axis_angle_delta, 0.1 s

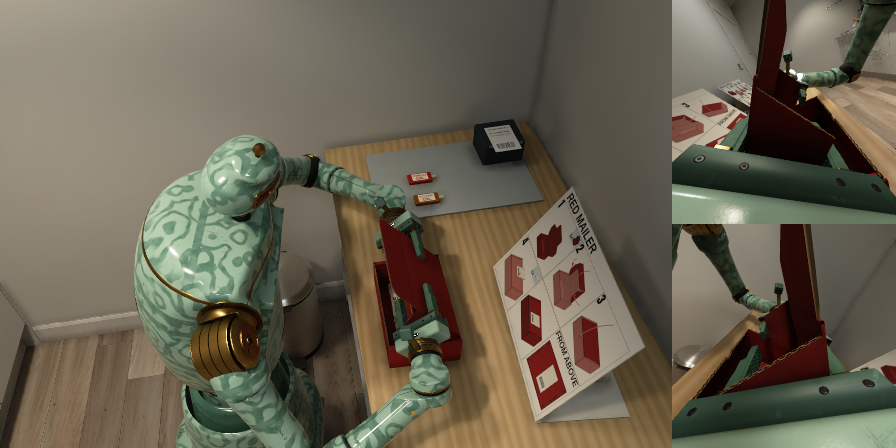R 471 -29 142, -8 100 5, 78 3 63, 65. L 463 79 134, 14 -99 0, -77 -11 -63, 70. Base. Camera 399 -859 1225, -7 70 -71, 100 1 -8

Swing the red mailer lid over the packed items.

right position: 0.1 0.0 0.0; rotation: 0.45 0.85 -0.28 0.1; gripper: 5.9
left position: 0.0 -0.1 0.0; gripper: 5.9
base: 0.0 0.0 0.0
